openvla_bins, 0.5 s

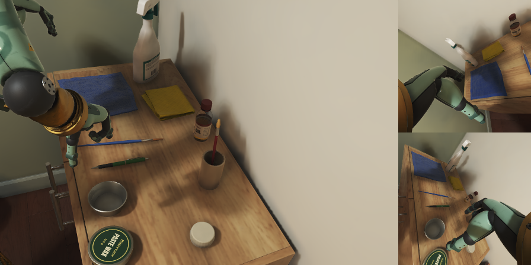R -186 25 596, -13 73 67, 52 -53 67, 50, tips 13 -4 104, 13 81 105, 5 37 63. L -376 -215 779, -13 73 68, -58 50 -64, 81, tips 13 10 103, 18 -89 104, 3 -89 105. Camera 657, 12 -73 -68

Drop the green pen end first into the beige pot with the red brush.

144 120 219 137 76 78 66 128 141 119 128 116 120 128 128 128 129 128 128 128 128 128 255 128 128 128 128 128 128 128 128 128
